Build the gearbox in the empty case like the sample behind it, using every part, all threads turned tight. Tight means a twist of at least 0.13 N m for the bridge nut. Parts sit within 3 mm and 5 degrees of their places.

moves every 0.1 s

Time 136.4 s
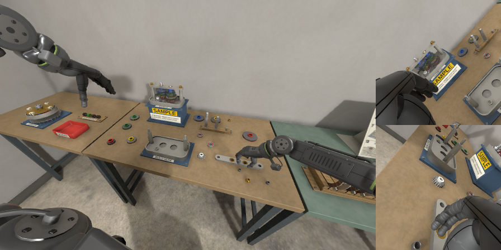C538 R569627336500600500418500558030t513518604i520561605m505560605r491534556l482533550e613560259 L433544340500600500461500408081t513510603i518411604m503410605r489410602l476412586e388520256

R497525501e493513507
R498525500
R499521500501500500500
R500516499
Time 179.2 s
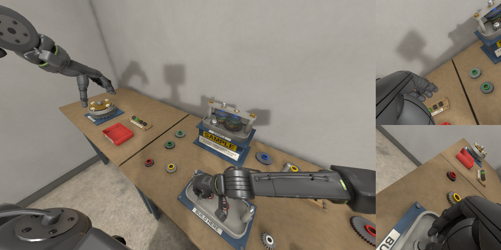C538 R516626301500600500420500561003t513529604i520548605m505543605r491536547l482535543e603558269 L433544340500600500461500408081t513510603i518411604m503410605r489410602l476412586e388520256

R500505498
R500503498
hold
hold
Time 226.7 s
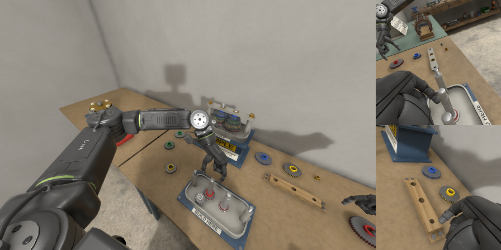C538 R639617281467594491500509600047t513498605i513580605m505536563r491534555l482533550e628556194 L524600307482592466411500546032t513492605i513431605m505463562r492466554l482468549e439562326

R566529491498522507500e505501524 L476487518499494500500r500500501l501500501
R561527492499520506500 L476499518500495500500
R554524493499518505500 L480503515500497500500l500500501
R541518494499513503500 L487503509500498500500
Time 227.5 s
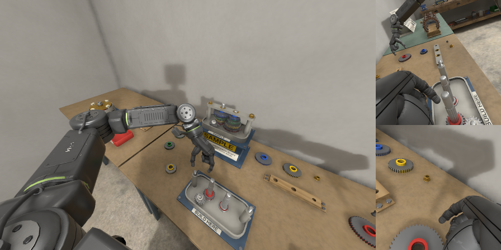C538 R667629277455589500529514595047t513498605i513580605m505536563r491534555l482533550e630560209 L515600314485592464408500540032t513492605i513431605m505463562r492466555l482468550e429561323

Re500503503
hold
hold
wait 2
R498499500
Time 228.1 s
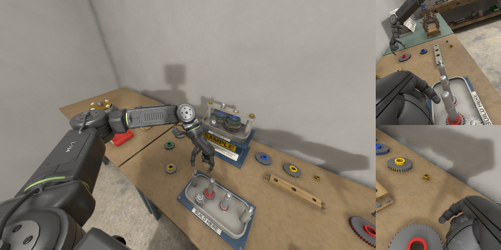C538 R667630277455590500529514595047t513498605i513580605m505536563r491534555l482533550e630561209 L515600314485592464408500540032t513492605i513431605m505463562r492466555l482468550e430561323

R497498500
R497498500
hold
hold
R494503504
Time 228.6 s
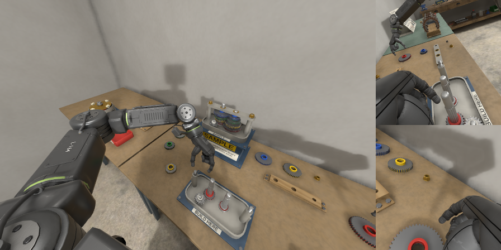C538 R667629277455590500529514595047t513498605i513580605m505536563r491534555l482533550e630560208 L515600314485592464408500540032t513492605i513431605m505463562r492466555l482468550e430561323

R490508507
R489515508499500500500
R491520506
R495520503
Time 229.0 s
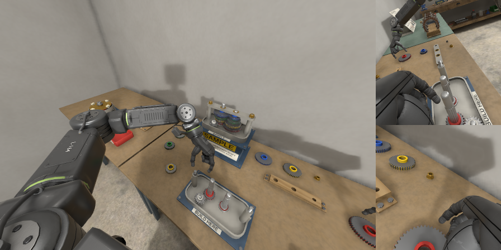C538 R664634280455589500529515595047t513498605i513580605m505536563r491534555l482533550e630562210 L515600314485592464408500540032t513492605i513431605m505463562r492466555l482468550e430561323

R497517501e498512507
R498511500e498512503
R498506500
R498503499
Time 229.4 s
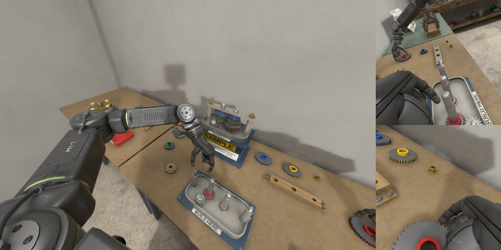C538 R664639280455589500529515595047t513498605i513580605m505536563r491534555l482533550e629566212 L515600314485592464408500540032t513492605i513431605m505463562r492466555l482468550e430561323

hold
Ri500500501
R499501500 L499500500
hold
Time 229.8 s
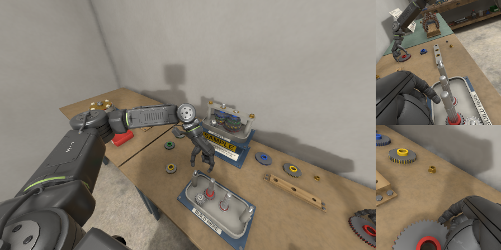C538 R664639280456590500529514595047t513498605i513580606m505536563r491534555l482533550e629566212 L515600314485592464408500540032t513492605i513431605m505463562r492466555l482468550e430561323

hold
Rt500502500i499499500
Rt500504500i499497500
hold
Rt500503500
Rt500503500i500496500
Rt500504500
hold
Ri500495500
Rt499504500
Ri499495500
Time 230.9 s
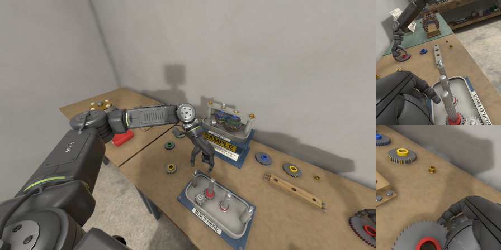C538 R664639280455590500529515595040t513503605i513576605m505536563r491534555l482533550e629566212 L515600314485592464408500540032t513492605i513431605m505463562r492466555l482468550e430561323

Ri499494500
Rt499504500
Ri500494500
Ri500499500
Ri500495500
Rt500512500i501487500m500500498r500500498l500500498
Rt500520499i501480499m500500497
Rt500521499i501479498r500500497l501500498
Rt500521498i501479497m500500497l501500498
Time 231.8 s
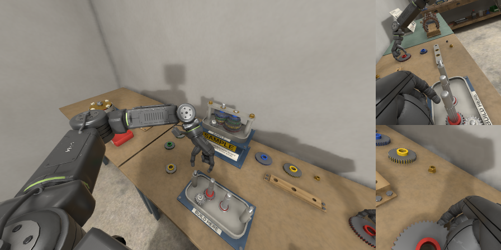C538 R664639280455589500529515594036t514505605i513571605m505536560r491534553l482533548e629566212 L515600314485592464408500540032t513492605i513431605m505463562r492466555l482468550e430561323

R498499498m500500497r500500498
R498497498r500500498l500500498
R498490498m500500497r500500498l500500498
R494483500
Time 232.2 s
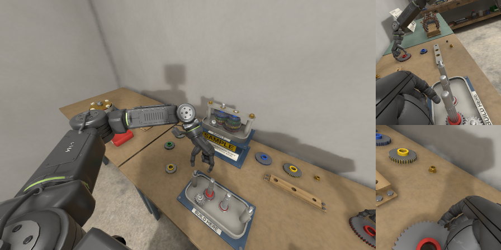C538 R663639280455589499529515594035t512506605i512572605m505536557r492534551l482533546e629566211 L515600314484592464408500540032t513492605i513431605m505463562r492466555l482468550e429561323

R481474502501497499500m500500497r500500498l500501498
R465468505500495499500
R449461507500492500500
R439458509500491501500t504520498m500501499r500501498l500501499
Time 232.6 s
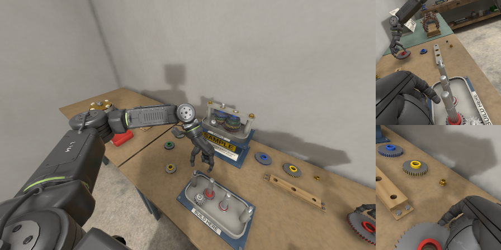C538 R653629282456590497524515596035t511506605i512572605m505536554r492534549l482534544e629560202 L515600314484592464408500540032t513492605i513431605m505463562r492466555l482468550e429561323

R434457509500490501500
R433457510500490501500
R432458510500490501500
R431459510500490501500
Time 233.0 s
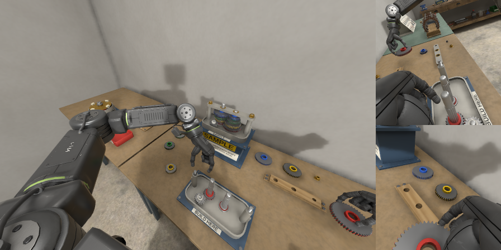C538 R630615285457590492512514598036t513506605i512572605m505537553r492535548l482534543e628557195 L515600314484592464408500540032t513492605i513431605m505463562r492466555l482468550e429561323

R430462510500490501500
R429466510500489501500e502492512 Le501500501
R426472511499489501500e503491519
R425477511499489501500e504491526
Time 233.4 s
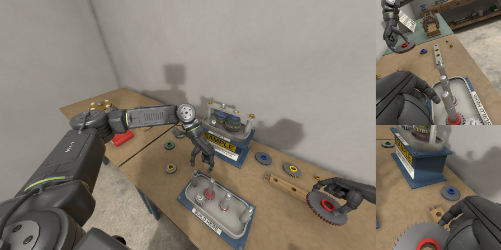C538 R605603289458590487500514599036t513506605i512572605m505537553r492535548l482534543e629555197 L515600314484592464408500540032t513492605i513431605m505463562r492466555l482468550e430561323

R423484511499490501500e504493533
R422490511500490501500e503493539
R421496511500490501500e501491548
R421500511500490501500e498492555
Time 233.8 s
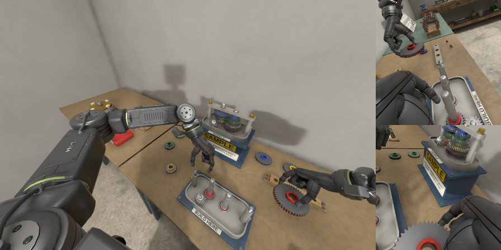C538 R578599293460590482487515598036t513506605i512572605m505537553r492535548l482534543e630552210 L515600314484592464408500540032t513492605i513431605m505463562r492466555l482468550e430561323

R422502511500490500500e493490562
R424504510500490500500
R432504509500491501500
R441503507500492501500
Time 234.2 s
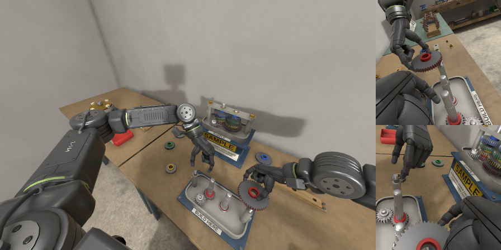C538 R551601296463590477475515596036t513506605i512572605m505537553r492535548l482534543e627549231 L515599314485592464408500540032t513492605i513431605m505463562r492466555l482468550e430561322

R456501505500495501500
R469500503500496500500
R482500502
R490499501t501520498m500501499r500501499l500501499
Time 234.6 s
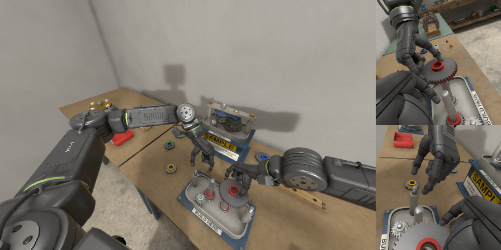C538 R539602298464590474470515594036t513506605i512572605m505537553r492535548l482534543e622549243 L515599314485592464408500540032t513492605i513431605m505463562r492466555l482468550e430561322

R495499500
R498498500500500501500
hold
R500498499
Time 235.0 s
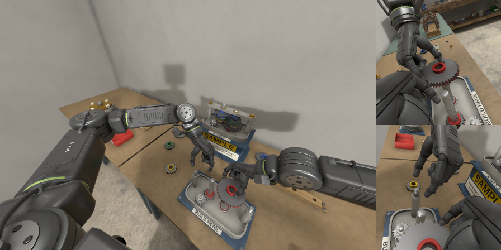C538 R537602298464590474470515594036t512506605i512572605m505538552r492535547l481535543e622549244 L515599314485592464408500540032t513492605i513431605m505463562r492466555l482468550e430561322

hold
hold
hold
R500499498
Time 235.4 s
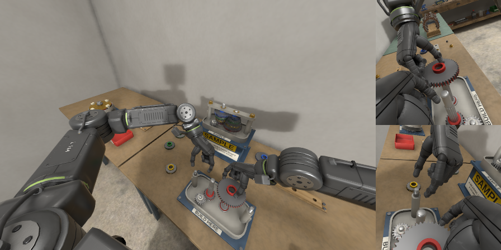C538 R537602298463589474470514594036t512506605i512572605m505538552r492535547l481535542e622549244 L515599314485592464408500540032t513492605i513431605m505463562r492466555l482468550e430561322

R501499498
hold
hold
hold
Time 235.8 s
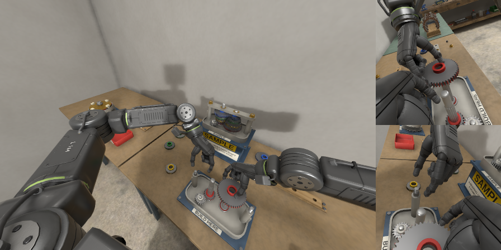C538 R538602298463589474470514594036t512506605i512572605m505538552r492535547l481535542e622549244 L515599314485592464408500540032t513492605i513431605m505463562r492466555l482468550e430561322

R499502499500500499500
R498505499e498499504
R498507499
R498506499
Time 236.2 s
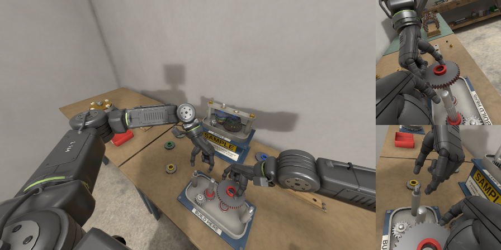C538 R537604298464590474470515594036t512506605i512572605m505538552r492535547l481535542e622549245 L515599314485592464408500540032t513492605i513431605m505463562r492466555l482468550e430561322

R499505499
R499504499
R500504499
R500503499t503520498r500501500
